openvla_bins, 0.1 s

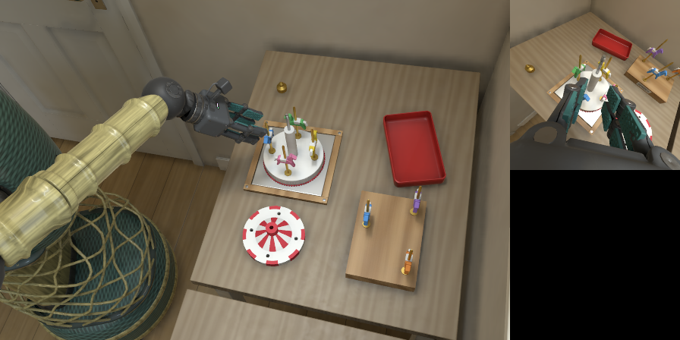R -6 -97 1195, 77 19 61, 20 83 -52, 35. Camera 1177, -15 -49 -86

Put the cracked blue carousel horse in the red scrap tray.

127 123 131 128 128 128 81
